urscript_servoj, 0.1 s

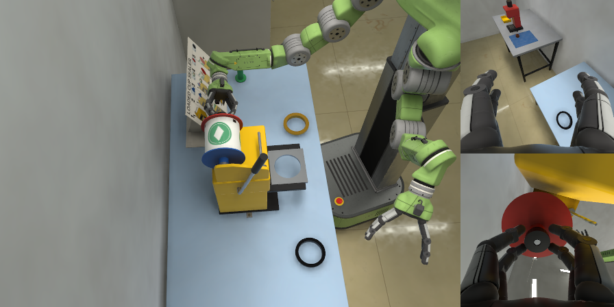R joints 10 31 7 59 121 -103 -156, 663 -44 389, 25 97 0, -93 24 -26, 37, tips 19 -26 147, 18 27 147, -18 26 147, -18 -26 147. L joints 62 -26 89 82 50 -112 117, 364 608 532, 57 58 -59, 71 -70 0, 126, tips 18 74 147, 18 -74 147, -18 -74 147, -18 74 147. Torso joints 761. Base. Camera 811 810 1667, -9 -48 -87, -95 31 -7
servoj([0.1729, 0.5416, 0.1167, 1.0280, 2.1182, -1.7965, -2.7287]) # right
rq_move(181) # right
set_thumb([0.019, -0.026, 0.147]) # right
set_index([0.018, 0.027, 0.147]) # right
set_middle([-0.018, 0.026, 0.147]) # right
set_ring([-0.018, -0.026, 0.147]) # right
servoj([1.0874, -0.4503, 1.5496, 1.4262, 0.8734, -1.9498, 2.0361]) # left
rq_move(0) # left
set_thumb([0.018, 0.074, 0.147]) # left
set_index([0.018, -0.074, 0.147]) # left
set_middle([-0.018, -0.074, 0.147]) # left
set_ring([-0.018, 0.074, 0.147]) # left
set_torso([0.761])
set_base([0.000, 0.000, 0.0000])

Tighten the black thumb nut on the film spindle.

servoj([0.1733, 0.5419, 0.1171, 1.0255, 2.1199, -1.7966, -2.7180]) # right
rq_move(183) # right
set_thumb([0.019, -0.026, 0.146]) # right
set_index([0.018, 0.026, 0.146]) # right
set_middle([-0.018, 0.025, 0.147]) # right
set_ring([-0.018, -0.025, 0.146]) # right
set_base([0.000, 0.000, 0.0001])
